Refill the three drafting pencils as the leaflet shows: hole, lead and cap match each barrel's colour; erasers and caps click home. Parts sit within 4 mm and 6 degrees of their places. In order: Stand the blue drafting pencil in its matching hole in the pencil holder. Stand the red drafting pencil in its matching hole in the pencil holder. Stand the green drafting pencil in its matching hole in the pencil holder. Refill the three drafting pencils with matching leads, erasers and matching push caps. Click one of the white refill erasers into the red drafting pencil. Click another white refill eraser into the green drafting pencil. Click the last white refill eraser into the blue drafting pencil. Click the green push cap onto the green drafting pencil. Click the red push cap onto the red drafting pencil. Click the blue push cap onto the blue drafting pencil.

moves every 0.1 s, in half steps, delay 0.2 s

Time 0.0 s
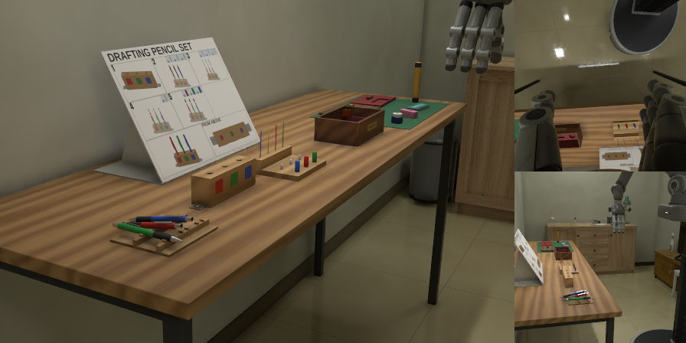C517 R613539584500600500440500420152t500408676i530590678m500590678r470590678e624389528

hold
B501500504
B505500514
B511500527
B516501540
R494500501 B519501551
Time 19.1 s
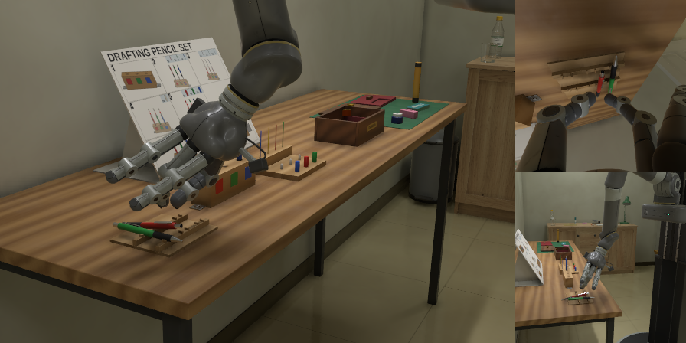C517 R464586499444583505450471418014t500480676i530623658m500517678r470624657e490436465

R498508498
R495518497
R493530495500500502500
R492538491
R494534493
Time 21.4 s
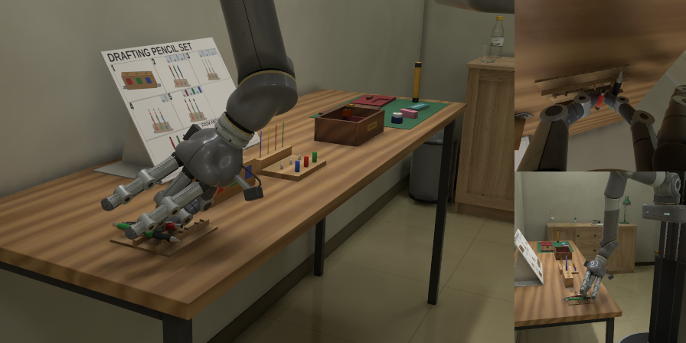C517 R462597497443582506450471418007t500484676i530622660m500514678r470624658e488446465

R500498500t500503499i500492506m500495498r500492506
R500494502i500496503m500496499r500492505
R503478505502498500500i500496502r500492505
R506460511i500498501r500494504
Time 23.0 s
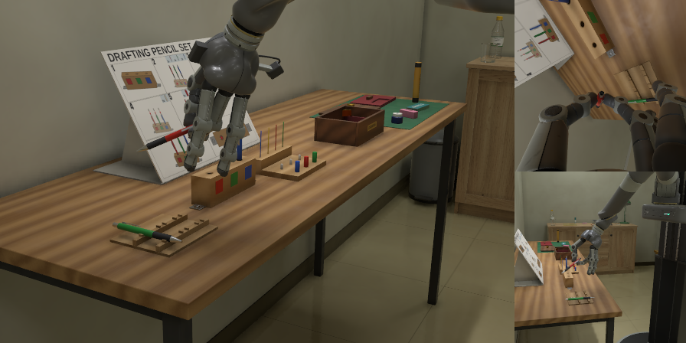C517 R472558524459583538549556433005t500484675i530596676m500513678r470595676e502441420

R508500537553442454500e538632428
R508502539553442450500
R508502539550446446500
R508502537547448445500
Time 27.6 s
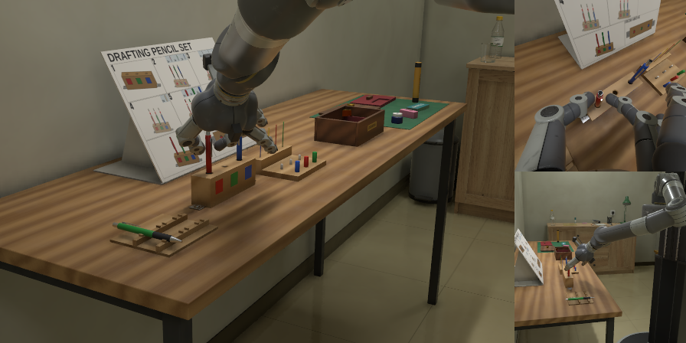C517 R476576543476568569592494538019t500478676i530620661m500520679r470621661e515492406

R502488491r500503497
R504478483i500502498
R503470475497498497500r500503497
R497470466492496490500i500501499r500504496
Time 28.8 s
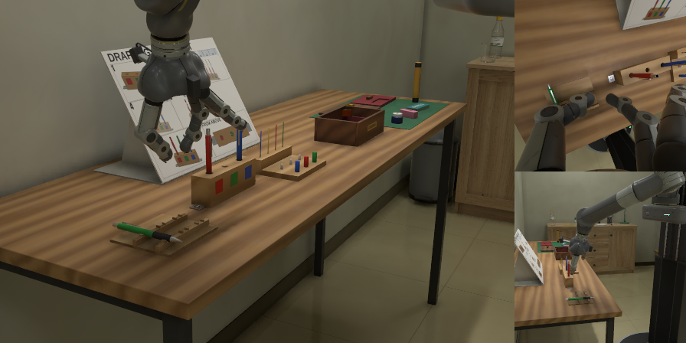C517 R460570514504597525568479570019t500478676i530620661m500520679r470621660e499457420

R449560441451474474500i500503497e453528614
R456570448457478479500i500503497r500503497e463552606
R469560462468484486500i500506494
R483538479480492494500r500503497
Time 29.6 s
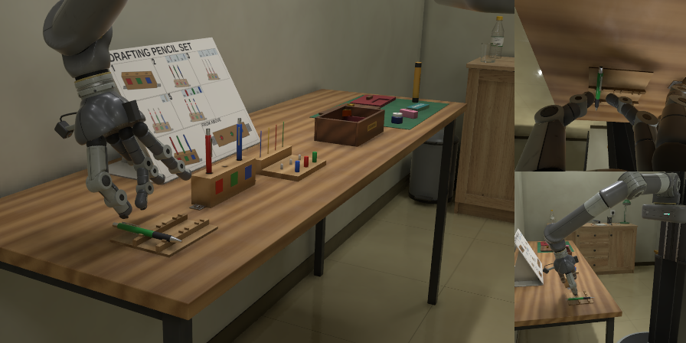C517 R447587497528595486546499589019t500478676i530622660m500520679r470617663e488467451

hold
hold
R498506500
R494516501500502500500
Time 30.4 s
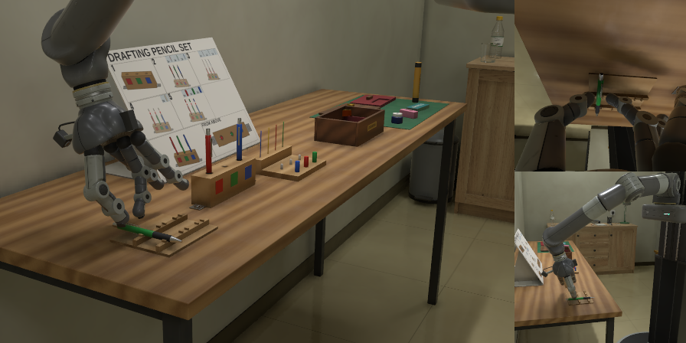C517 R445593498528595486547500588019t500478676i530625657m500520679r470616665e488472455

R500516500
R500510500
Rr500505496
Rr500505496
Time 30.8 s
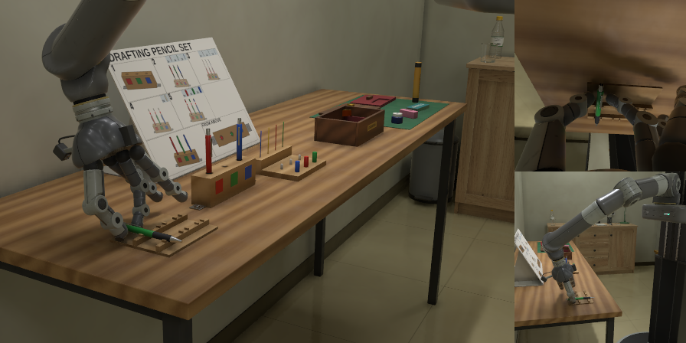C517 R445597498527595485547500588019t500478676i530625657m500520679r470618662e488475456

Rm500500499r500505496
Rr500504496
hold
Rr500503497
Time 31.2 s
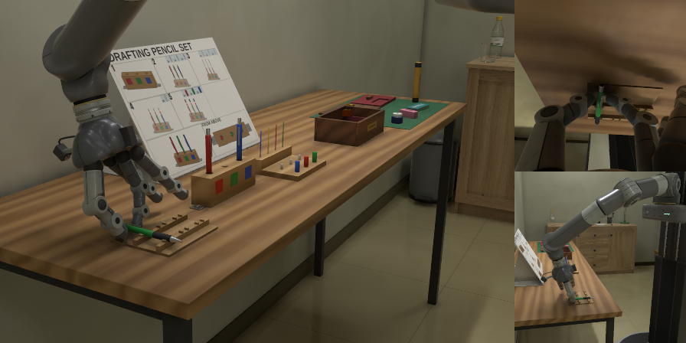C517 R445597498527595485547500588019t500478676i530625657m500520678r470623659e488475456

Rt500503500m500497500r500503497
Rt500504500m500496500
Rt500504500
Rt500505500m500496500
Rm500496500
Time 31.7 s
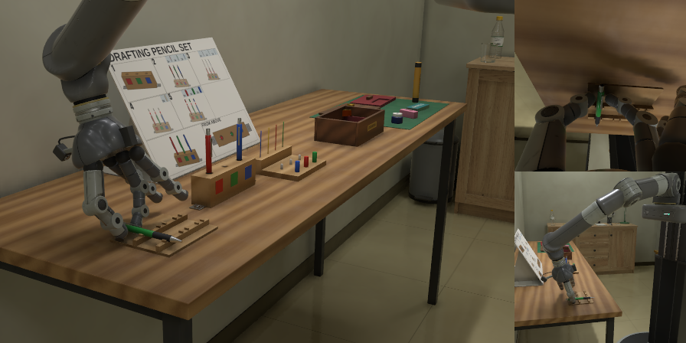C517 R445597498527595485547500588014t500480676i530625657m500517678r470621660e488475456

Rt500505500m500496500
Rt500505500m500496500
Rt500502499i500499501m500497499r500503497
Rt500504497i500495505m500492496r500501499
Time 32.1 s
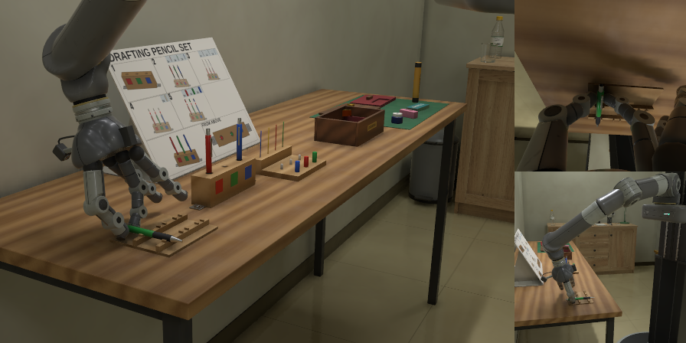C517 R445597498527595485547500588008t500483676i530625657m500514678r470621660e488475456

Rt500507496i500493506m500487494r500497503
Rt500508497i500493506r500494505
Ri500492506r500493506e496492511
Ri500492506r500493505e494478522
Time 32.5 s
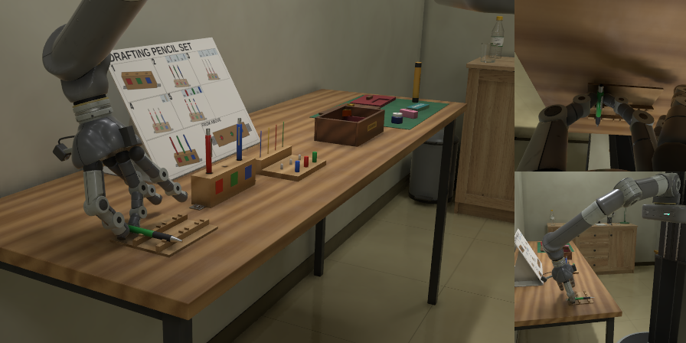C517 R445598498527595485547500588006t500484675i530620661m500513677r470618663e488475456

Rt500506498i500492506m500491496r500494504e494474528
Rt500507498i500492505m500490496r500494504e495476526
Rt500506498i500492505m500491497r500494504e496478528
Rt500505498m500492497r500495503e496480529
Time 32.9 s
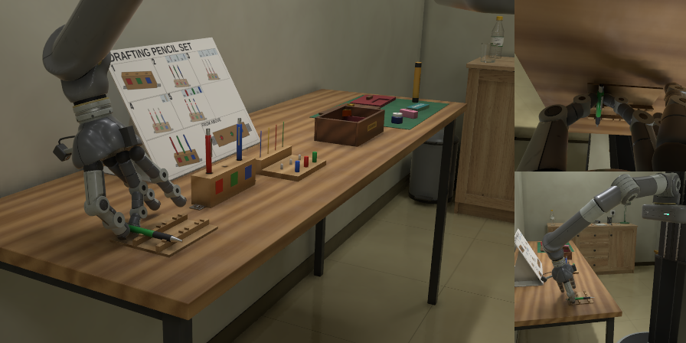C517 R445598498527595485547500588005t500484675i530611668m500513677r470610669e487469461

R500500500i500494503e498480527
R500496500t500503499m500495498
R500486500i500498501
R500468500500502500500t500502499r500501499
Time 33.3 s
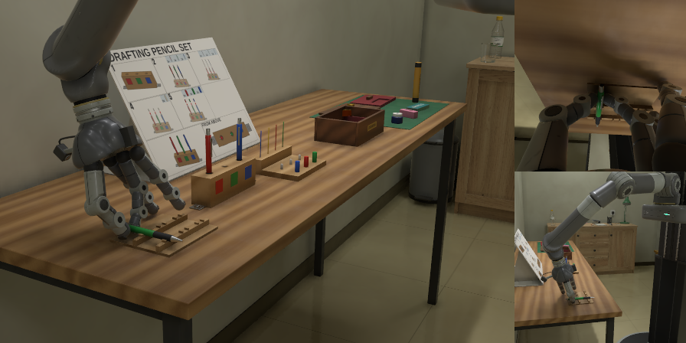C517 R445598498527595485547500588006t500484675i530602673m500513678r470604673e486465466

R503450505503504497500i500502499r500502498
R510436516515512495500t500503499i500502498
R521430530527522490500t500504499i500501499m500493498r500499500
R532428546542534487500t500505498i500498501m500492497r500495502
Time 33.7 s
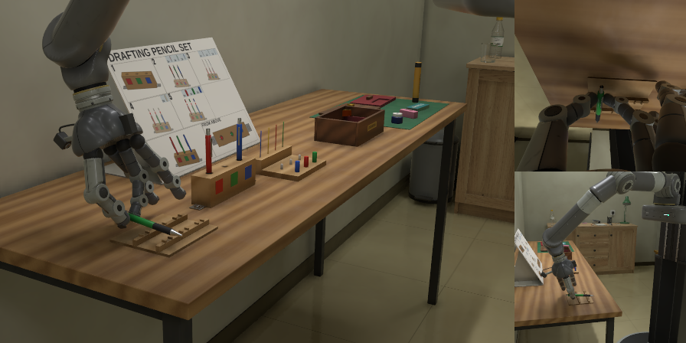C517 R445589499528595487550497587007t500484675i530602673m500513678r470605672e487457462

R540430561556544486500t500506498i500496502m500491496r500493504
R543430566563548489500t500507498i500494503m500490496r500494503
R545430568568546492500t500508497m500489495r500495503
R546430572571544497500i500496502
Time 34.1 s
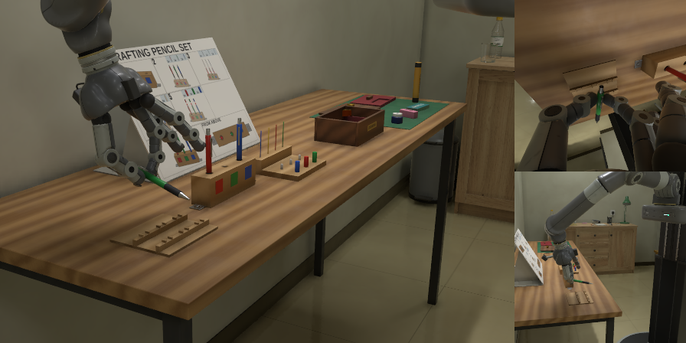C517 R454571513536592515573462557006t500484675i530599674m500513677r470599674e489451448

R546430572572544501500r500497501
R546430572573542505500
R546432572574538511500
R546436572575534515500
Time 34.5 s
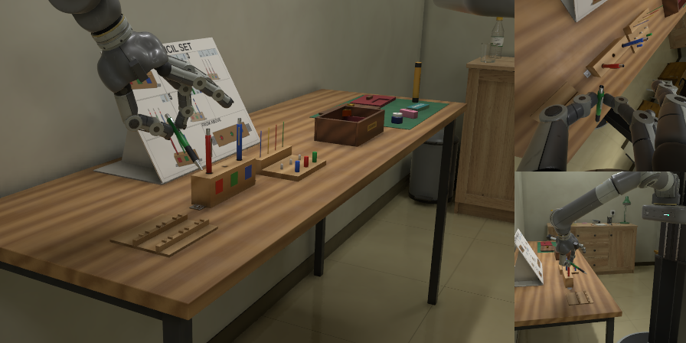C517 R465555529546576546585447503005t500484675i530595676m500513677r470595676e493459433

R546444572575530517500
R546462570576526521500
R543486566572520521500
R534524554557514518500
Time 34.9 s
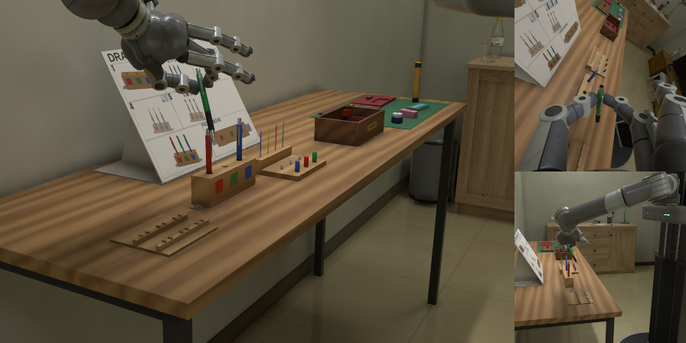C517 R474543543551554567586466462005t500484675i530595676m500513677r470594676e498477424

R525556540542508514500
R515574523524504505500e510558527
R506574509508500500500e496518528
R500552502e496508517
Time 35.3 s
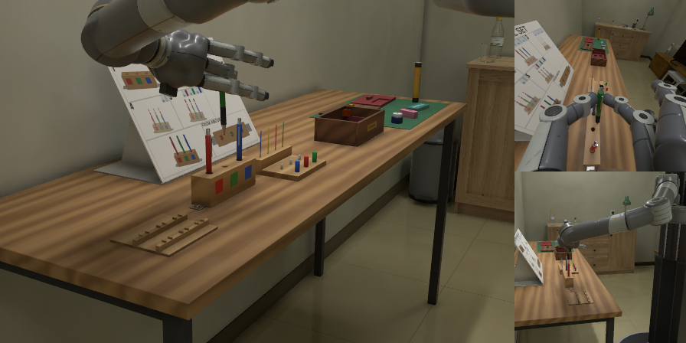C517 R481550554553532579584496446005t500484675i530595676m500513677r470594676e502497427

R500528500t500505498i500499500m500491497
Rm500493497
R502502500t500502499i500502499m500496498r500503499
Ri500506497r500506498
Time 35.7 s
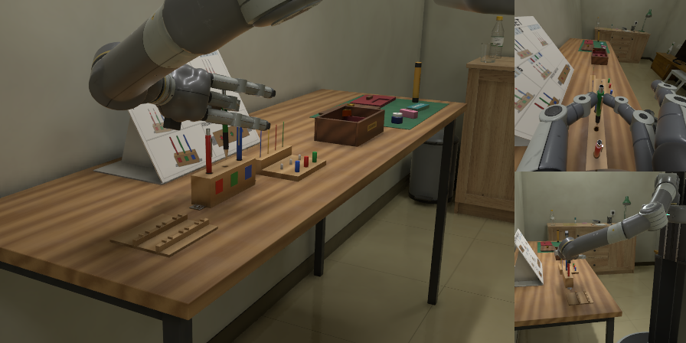C517 R481560555553530579584497446006t500484675i530594676m500513677r470594676e502499430

Ri500508497r500507497
Rt500503499i500507497r500506497
hold
hold
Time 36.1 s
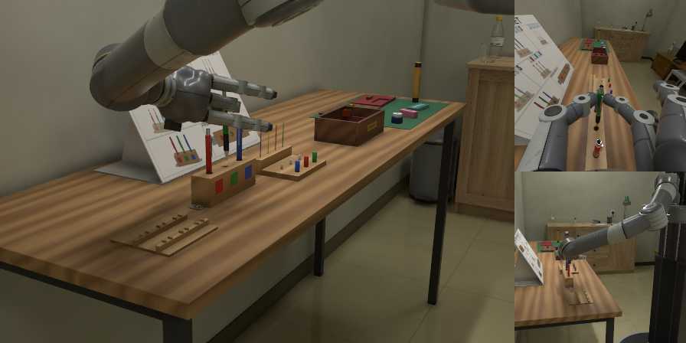C517 R481560555553531579584496446007t500484675i530602673m500514677r470601673e502499430

R498500500498506502500i500502499r500502499
R498502500498512502500
R497506503498520502500
R497506505497526505500
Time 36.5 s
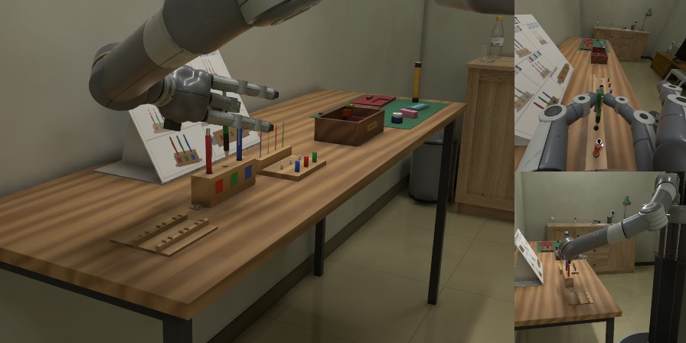C517 R481560555555532577582497443007t500484675i530604672m500514677r470604672e500498432

R497502507497522503500m500495498
R499502504498512500500t500504499i500499500m500493498r500498501
R500504500t500503499m500495499
R500506498500502500500r500499500
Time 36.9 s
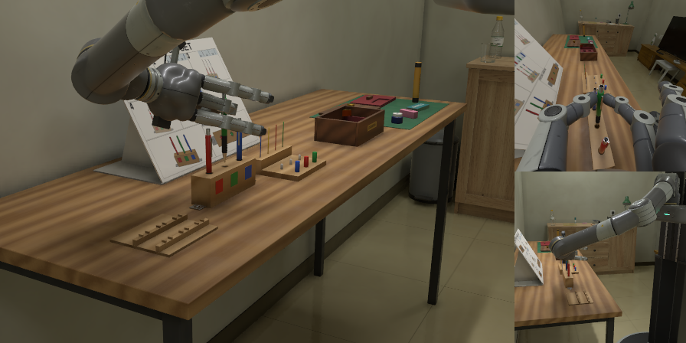C517 R480561555566534567572497431007t500484675i530605672m500514677r470604672e495495443

R500514500r500501499
R500524502i500501499m500495498
R500530502
R500532500
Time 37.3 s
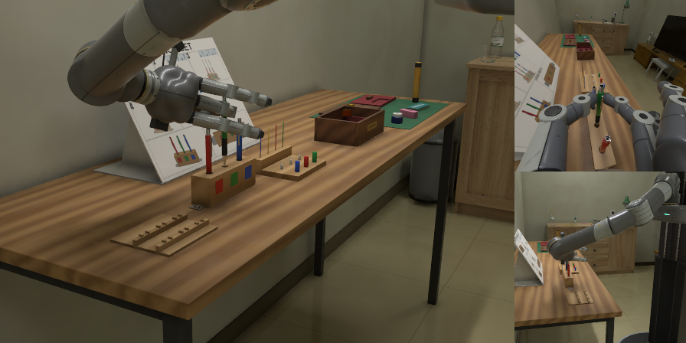C517 R480563555567534566571497430007t500484676i530603672m500514678r470603672e495497445

R500534500
R500534500
R500530500
R500526500
